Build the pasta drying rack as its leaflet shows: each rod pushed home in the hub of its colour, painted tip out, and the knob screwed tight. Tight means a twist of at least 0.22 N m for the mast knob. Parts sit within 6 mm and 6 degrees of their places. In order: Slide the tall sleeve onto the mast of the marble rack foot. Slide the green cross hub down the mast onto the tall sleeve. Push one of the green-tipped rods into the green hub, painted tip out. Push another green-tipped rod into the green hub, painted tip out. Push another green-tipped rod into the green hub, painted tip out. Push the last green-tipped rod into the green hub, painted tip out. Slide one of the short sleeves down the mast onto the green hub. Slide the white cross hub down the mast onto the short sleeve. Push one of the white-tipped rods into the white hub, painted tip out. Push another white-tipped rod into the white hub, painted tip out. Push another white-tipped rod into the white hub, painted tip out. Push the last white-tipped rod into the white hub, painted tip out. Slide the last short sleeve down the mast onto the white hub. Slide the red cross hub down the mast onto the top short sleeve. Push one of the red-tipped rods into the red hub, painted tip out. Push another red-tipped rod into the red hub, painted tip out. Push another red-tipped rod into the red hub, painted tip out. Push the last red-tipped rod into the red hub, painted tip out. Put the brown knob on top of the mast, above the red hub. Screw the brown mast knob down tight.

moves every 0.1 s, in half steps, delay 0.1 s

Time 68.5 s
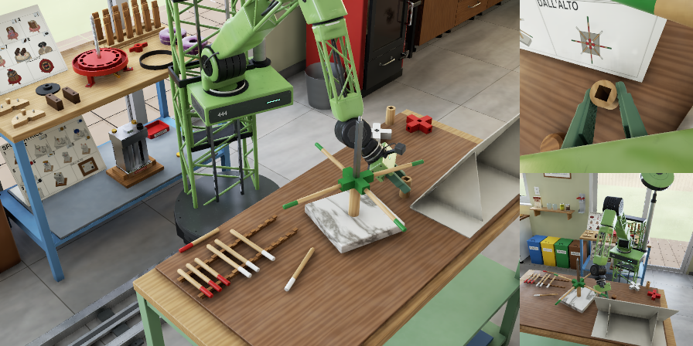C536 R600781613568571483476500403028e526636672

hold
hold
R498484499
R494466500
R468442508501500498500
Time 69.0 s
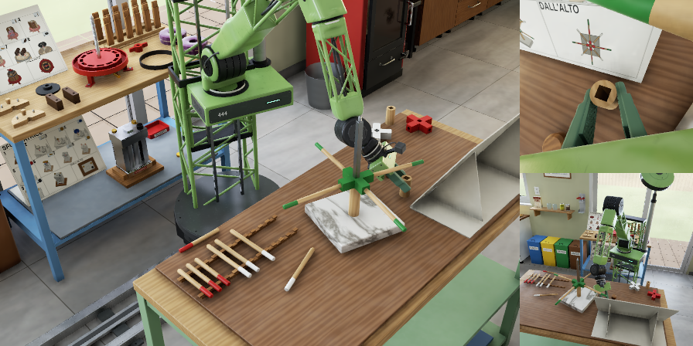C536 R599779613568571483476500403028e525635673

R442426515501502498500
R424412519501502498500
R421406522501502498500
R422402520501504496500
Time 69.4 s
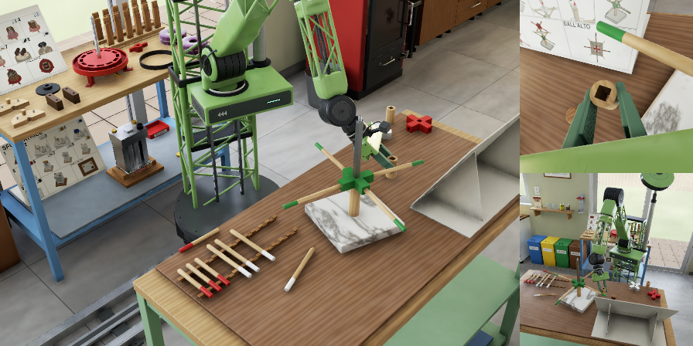C536 R584760617569570481474500404028e510619684

R424398521501504496500
R427398518503504497500
R427396511503506497500
R432392501503508499500
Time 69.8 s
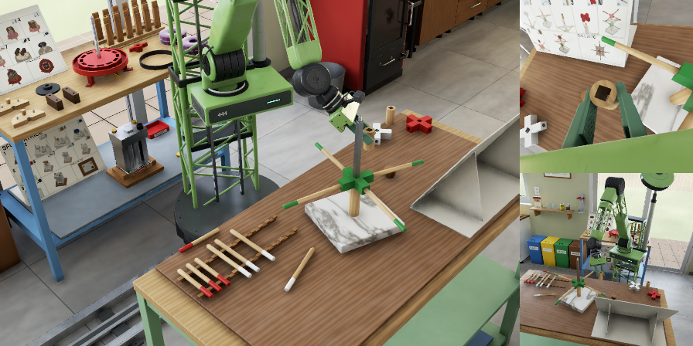C536 R568737621571568479470502405028e493604699

R438388490503508499500
R446388474502510501500
R454392455501512503500
R464396436501512504500
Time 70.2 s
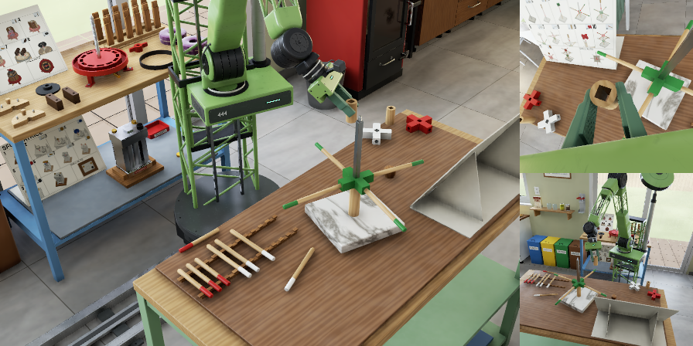C536 R556713616569568475463504407028e482595713

R476404420501514504500
R490416404499518504500
R502430398497518503500
R519456405495514503500
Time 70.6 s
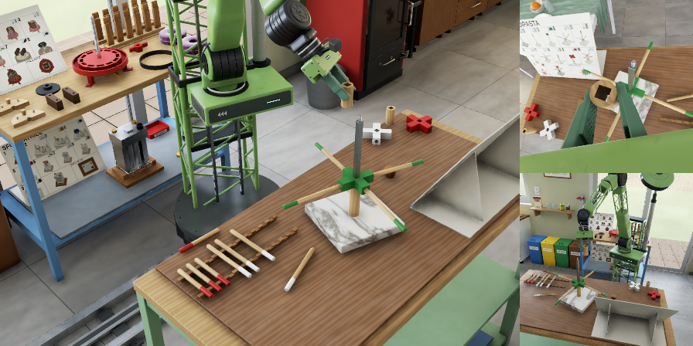C536 R553696599564571469454502411028e479594714

R528482421495512503500
R530504449
R521512473498504499500
R509510490
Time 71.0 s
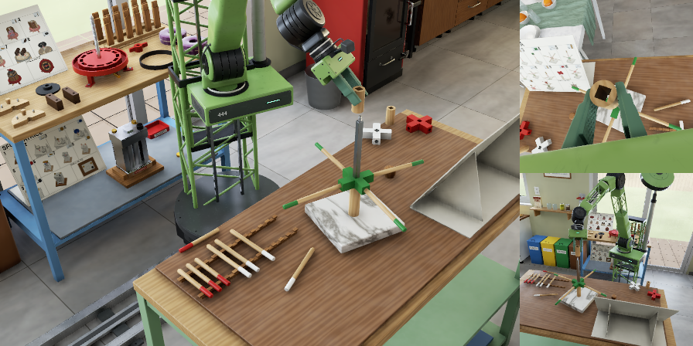C536 R558693584560571463447500415028e484599706

R504504499
hold
hold
R501510498
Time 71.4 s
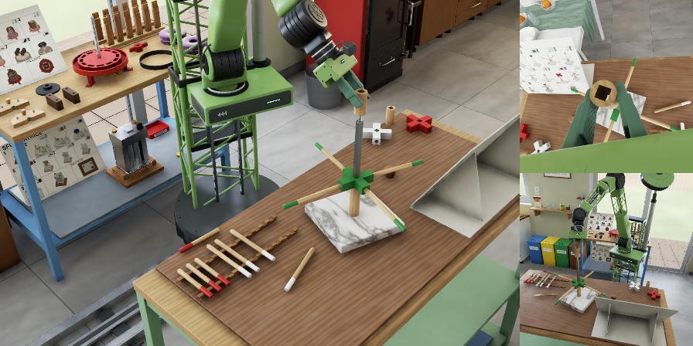C536 R558694584560571462447499415028e484599705

R501520498
R503526499
R502524501
R500524500
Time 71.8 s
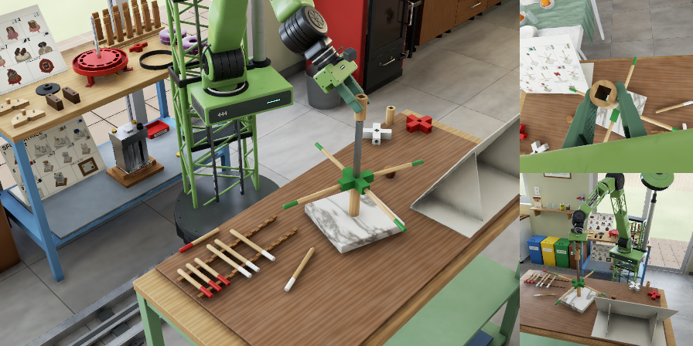C536 R559698584560571462447499415028e485600703

R498526499
R500538500
R500554500
R500576500
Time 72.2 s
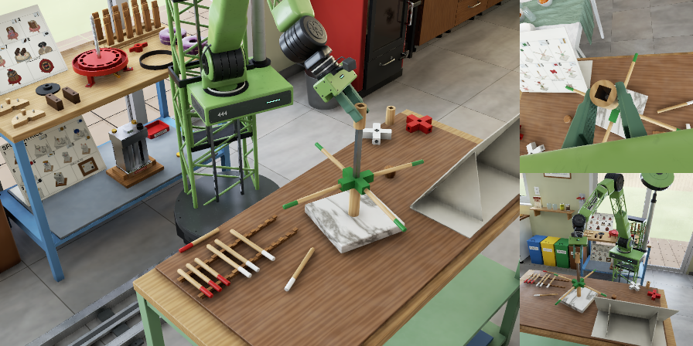C536 R559705584560571462447500415028e486601701

R500590500
R500598500
R500596500
R500588500
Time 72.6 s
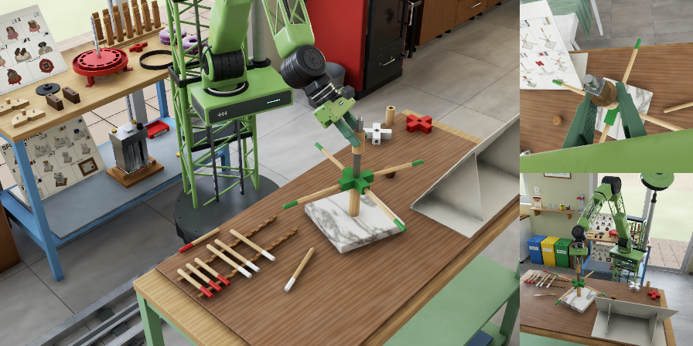C536 R559727584560570462447499415028e490608690

R500578500
R500556500
R500536500
R500522500
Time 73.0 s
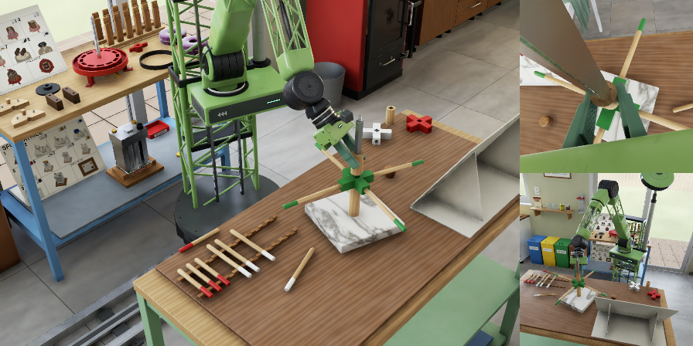C536 R559740584560571462447499415028e492613684

R500516500
hold
hold
hold
R500500500500500500515
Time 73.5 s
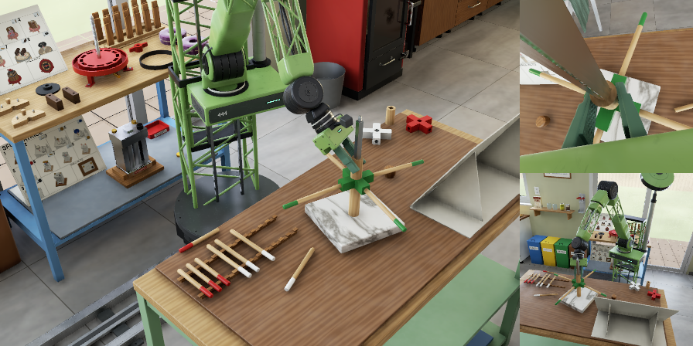C536 R559742584560571462447499415028e493614683

hold
hold
hold
R497500501
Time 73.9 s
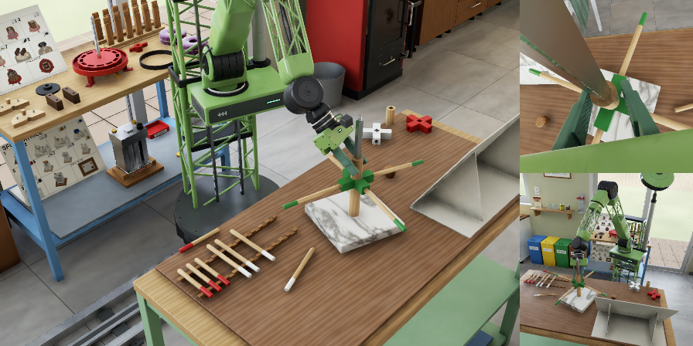C536 R559742584560571462447499415043e493614683

R489494509
R475486517
R461470535500494500500
R462462557497486501500
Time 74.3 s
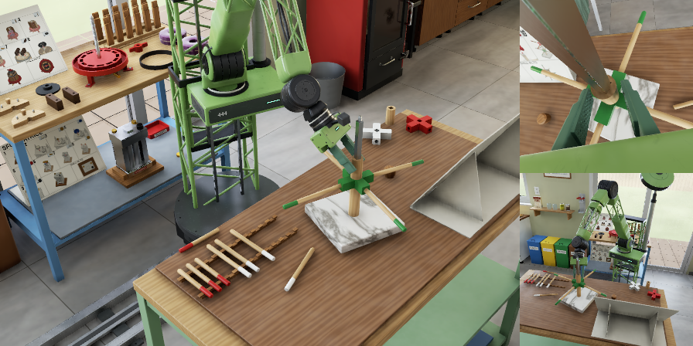C536 R556741585560571462447499415043e491612684

R504466583495464503500
R552480604494444504500
R577498610496436505500
R580510613496432505500
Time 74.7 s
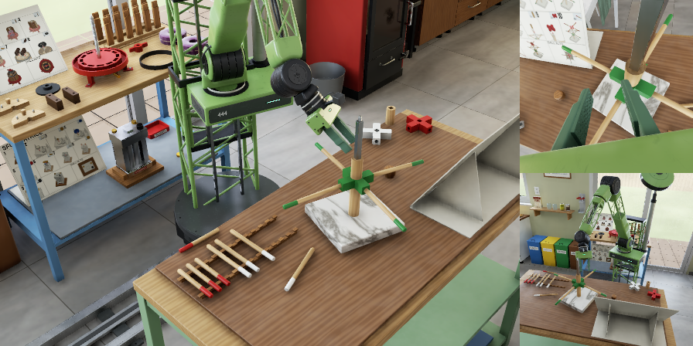C536 R559734605567571479475495403043e489606694

R579524612496430507500
R572534614497432508500
R564538618500432506500
R556546618503430505500
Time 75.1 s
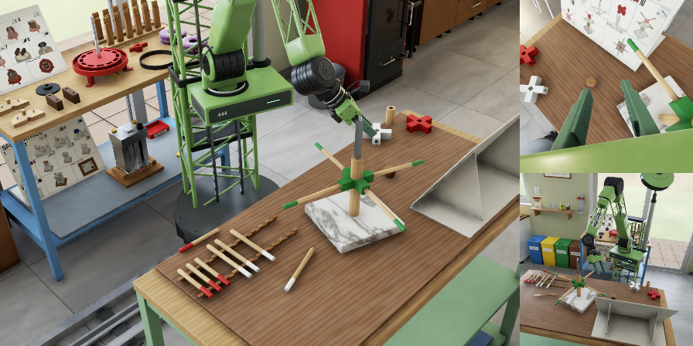C536 R573738627567574507519492402043e497608694

R545552618503428505500
R537556618503428505500
R529562617505428504500
R520566616507430504500
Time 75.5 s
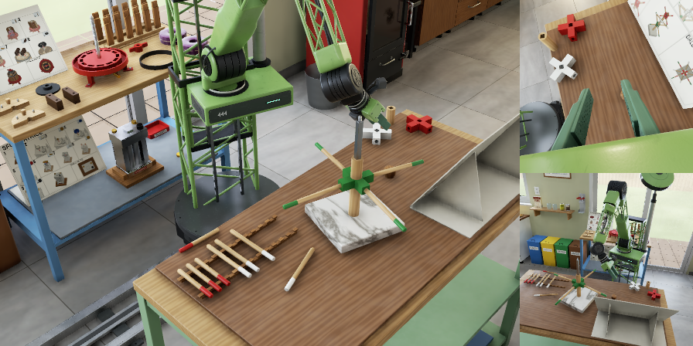C536 R583749652552576539565494425043e510613692

R511570613509432503500
R505572605512434502500
R501568587512446502500
R498558569508460501500
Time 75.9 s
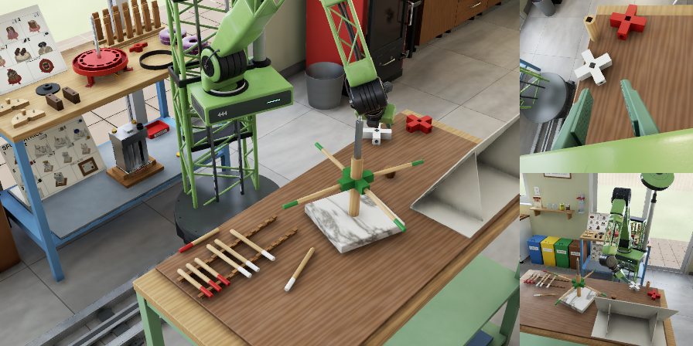C536 R586765678521573565595499470043e532626689

R496542545506474500500
R498528525504486499500
R499514510
hold
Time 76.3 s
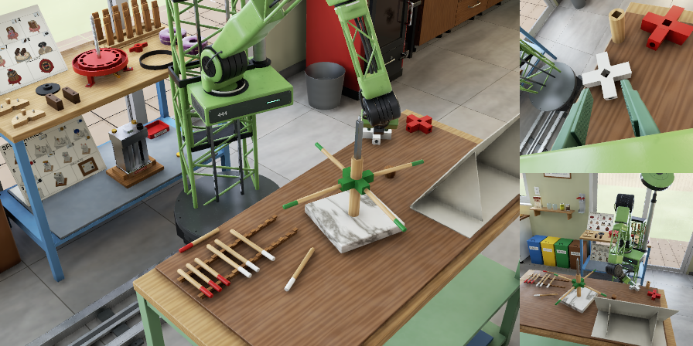C536 R585773686510570570599499486043e538631688

hold
R501510503
R502522507
R503536511
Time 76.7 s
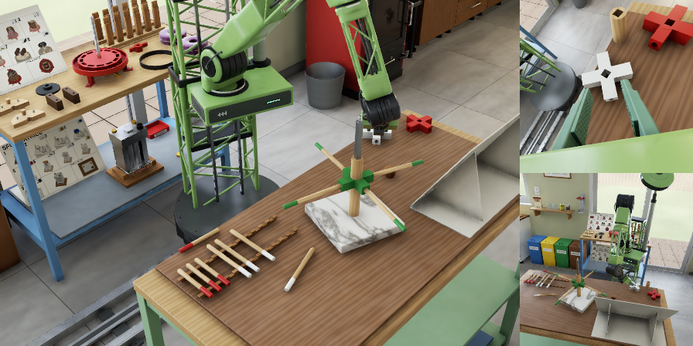C536 R585774687510570570599499486043e538631688

R504542514
R504540514
R503530511
R501520509
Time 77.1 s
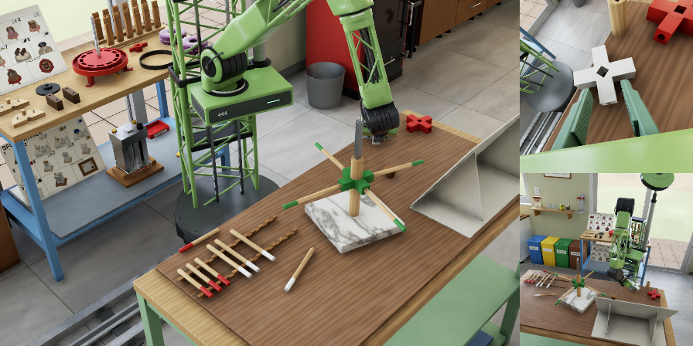C536 R586782689510570570599499486043e543636685

R501516504
R501510503
hold
hold
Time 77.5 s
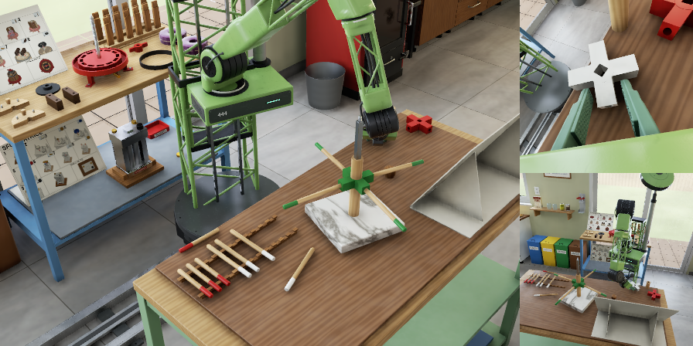C536 R586786691510570570599500486043e544638684

R500498500500500500460
R500500500500500500460
R500500500500500500460
hold
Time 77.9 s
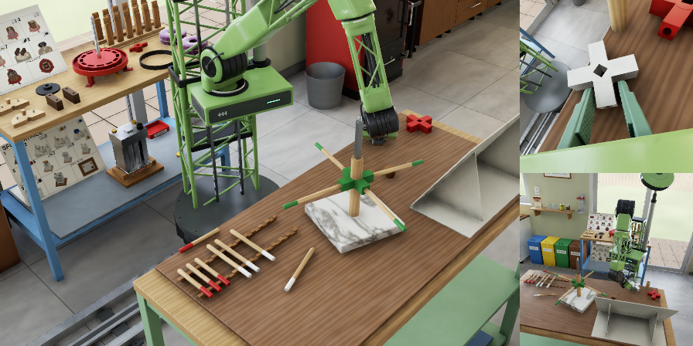C536 R586786691510570570599500486024e545638684

hold
hold
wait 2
R500484500
R499468496500502500500
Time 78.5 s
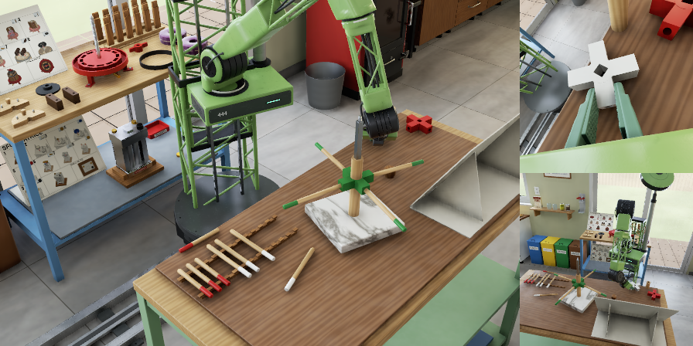C536 R586786691510570570599500486024e544638684

R502444480497508501500
R506428456494518504500
R506418432492528506500
R506420413490536505500
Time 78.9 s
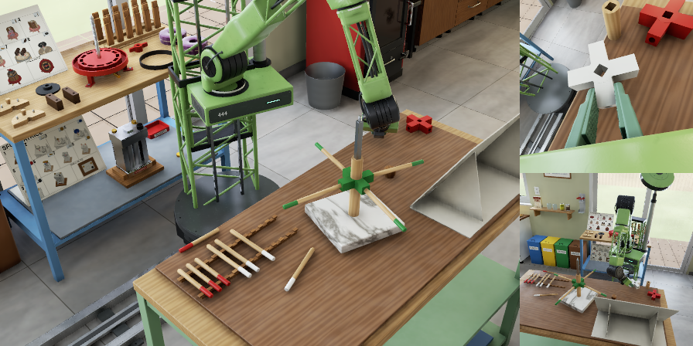C536 R587772684515573567597501477024e535628689

R502424404490542505500
R499424401491544503500
R494426399491546503500
R489428399492546504500
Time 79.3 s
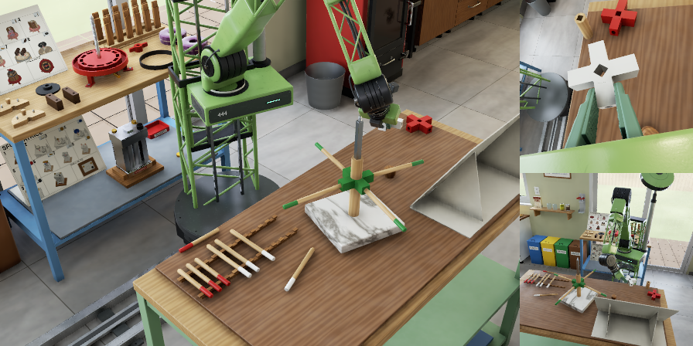C536 R587756663531578554585502448024e520619691

R484426402493546502500
R482426401494546500500
R475424403496546499500
R471424402497546497500
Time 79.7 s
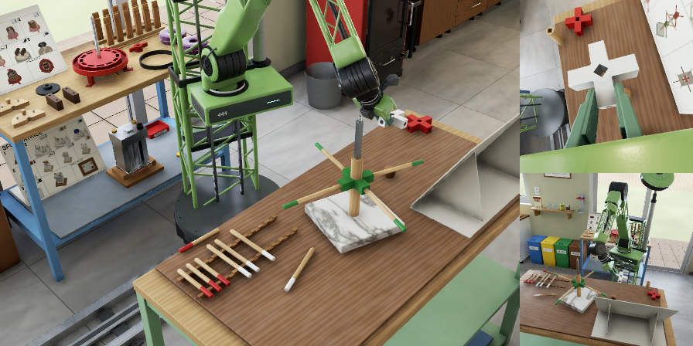C536 R583739641546581537562500422024e508612693

R466424405497546497500
R463422408497546495500
R458422410498546493500
R454424411498546493500
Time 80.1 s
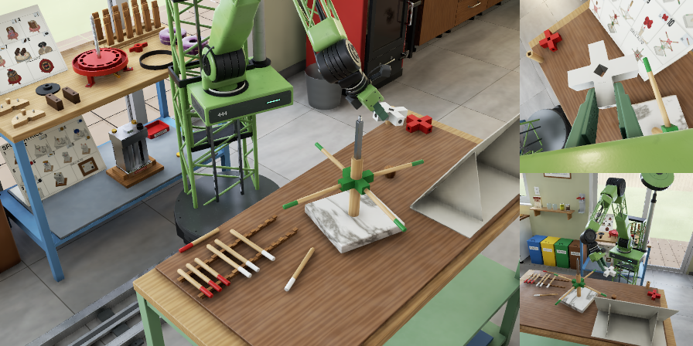C536 R576722621558580517532497405024e496606696

R449424413501546492500
R446424415501546490500
R439428417499544489500
R437432422499544489500
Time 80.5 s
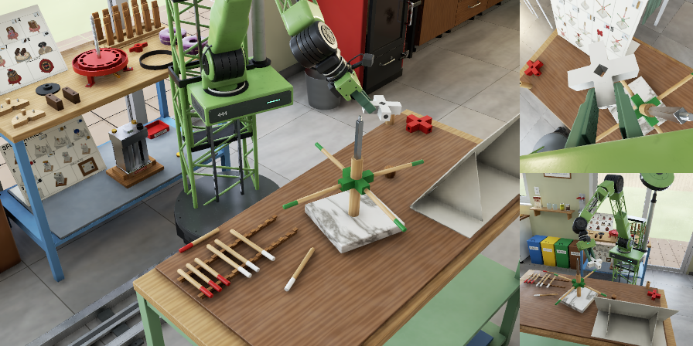C536 R564706602565576497498497400024e486602699

R440450432502540488500
R449472445501534490500
R465496465500522494500
R484512486499510497500
